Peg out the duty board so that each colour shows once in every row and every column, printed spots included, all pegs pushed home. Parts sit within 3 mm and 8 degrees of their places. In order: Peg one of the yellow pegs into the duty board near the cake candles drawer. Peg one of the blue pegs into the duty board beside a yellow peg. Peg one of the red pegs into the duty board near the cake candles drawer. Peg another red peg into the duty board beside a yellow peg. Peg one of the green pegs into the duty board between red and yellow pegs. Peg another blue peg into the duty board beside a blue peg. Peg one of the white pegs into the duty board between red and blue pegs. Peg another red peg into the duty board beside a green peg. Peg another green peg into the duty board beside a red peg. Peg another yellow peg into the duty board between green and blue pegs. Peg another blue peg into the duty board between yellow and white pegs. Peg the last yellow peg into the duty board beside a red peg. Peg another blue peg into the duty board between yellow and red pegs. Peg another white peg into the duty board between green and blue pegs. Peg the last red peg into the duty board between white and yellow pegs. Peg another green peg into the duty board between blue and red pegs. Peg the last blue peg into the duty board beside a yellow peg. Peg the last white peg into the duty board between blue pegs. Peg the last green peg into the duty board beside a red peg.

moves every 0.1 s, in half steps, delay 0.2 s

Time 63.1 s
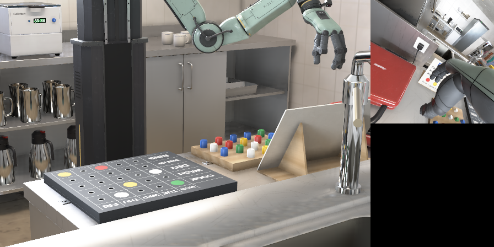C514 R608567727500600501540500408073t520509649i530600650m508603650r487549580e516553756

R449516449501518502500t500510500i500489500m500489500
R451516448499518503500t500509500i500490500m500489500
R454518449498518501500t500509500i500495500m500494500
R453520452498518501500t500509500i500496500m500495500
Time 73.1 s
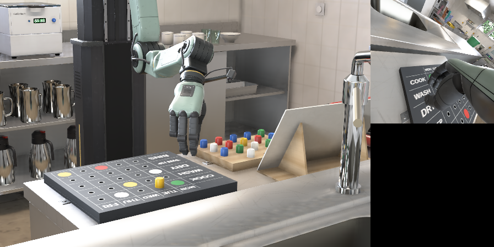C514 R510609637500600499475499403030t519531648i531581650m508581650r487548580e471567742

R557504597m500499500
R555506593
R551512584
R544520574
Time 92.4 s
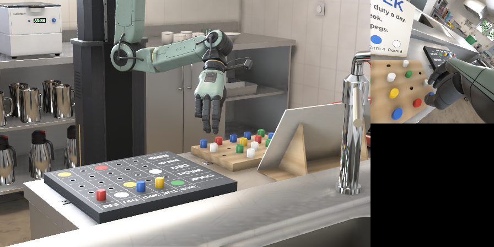C514 R524611696500600499474499403030t519532649i531581650m508581650r487548579e452569764

hold
hold
hold
R500514500
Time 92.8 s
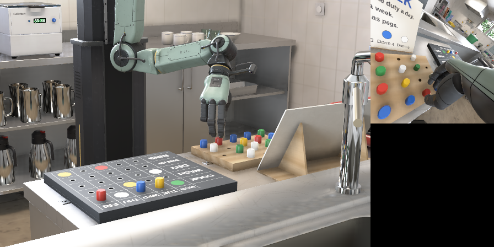C514 R526615699500600500475500403030t519532649i531581650m508581650r487548579e452569764

R501528502t500503500i500499500m500498500
R500528500t500506500i500495500m500494500
R500522500
R500512500t500505500i500495500m500494500
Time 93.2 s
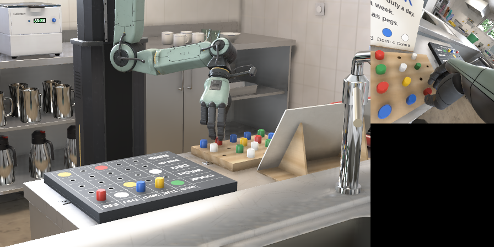C514 R527619699500600500475500403028t519533649i531580650m508580650r487548579e451569764

Rt500501500i499500500m500499500
R498500501t500507498i499497499m500496498r500500499
Rt501515495i499493498m500493497r500500497
R500500500t502520493i499490497m499490496r500500496
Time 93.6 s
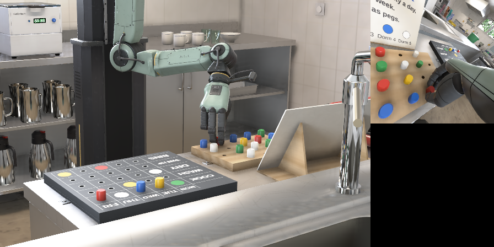C514 R527621699500600500475500403018t520538649i530576650m508575650r487548579e451569764

R500496500
R500488500t501513496i499494498m500492497r500500497
R500474500i499493498r500500497
R502462499r500500497
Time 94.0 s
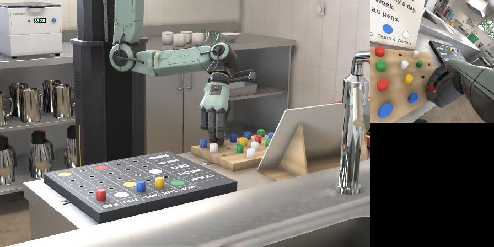C514 R526620699500600500475500403012t520542648i531574649m507572649r487548575e451569764

R497452488r500501497
R486446467
R474454441r500501497
R464470420t501514496r500501497
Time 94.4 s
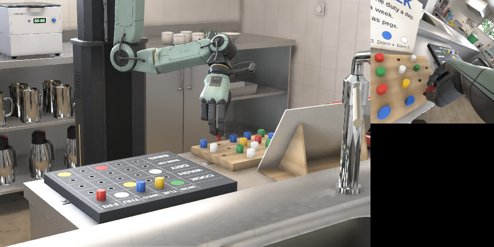C514 R526611697500600500475500403012t520542648i531574649m508572649r487549572e453569764

R458486407t501516495i498492498m499492497
R456496402t501518494i498491497m499491496r500501498
R457500401t501519494i498490497m499490496r500502499
R457500401
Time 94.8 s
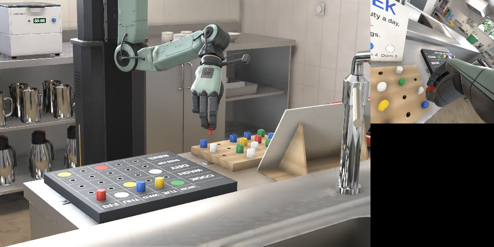C514 R517606679500600501475501403012t520542648i531574649m508573649r487550568e458569762

R456500402m500490496
R456500402
R457500401
R457500401
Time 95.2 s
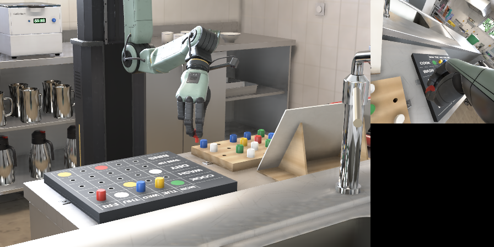C514 R507605657500600501475501403011t520542648i531574649m507572649r487552567e464569754

R457502401
R457504401
R459514409
R465528421
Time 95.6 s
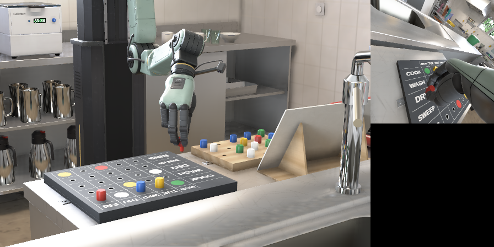C514 R498606635500600501475501403011t520542648i531574649m508572649r487552568e468567740

R476536445
R490536474
R499526494
R503512501
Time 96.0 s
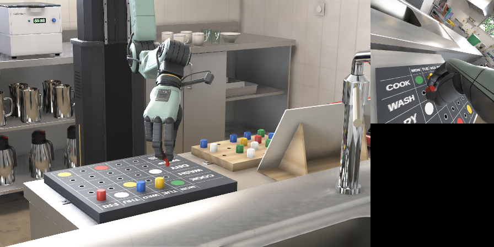C514 R491612620500600501475501403011t520542648i531574649m508572649r487552568e469565732

Rt501515495i498491497m500492497
Rt501512496i499493497m500494497
hold
R501502502
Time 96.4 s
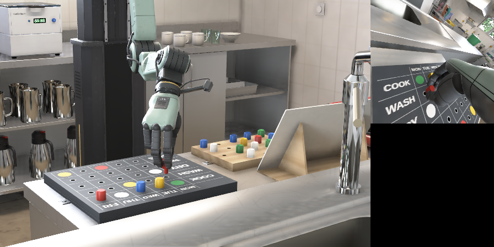C514 R491614620500600500475500403012t520542648i531574649m508573650r487552568e469565732

R500506504496500500500i498493498
R500512504
R502518504497500499500
R500514500
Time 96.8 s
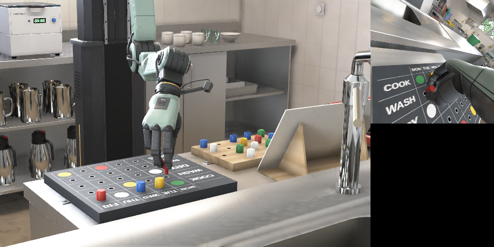C514 R491615620500600498475498403012t520542648i531574649m508573649r487552568e468566734

hold
R500502500
hold
hold
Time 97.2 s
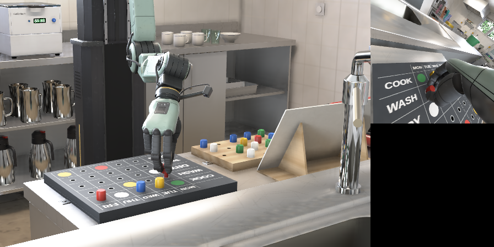C514 R491618621500600498475498403012t520542648i530574649m508573649r487552568e468566734

R500508500
R500516500
R500518500
R500514500t501509497i499494498m500495498
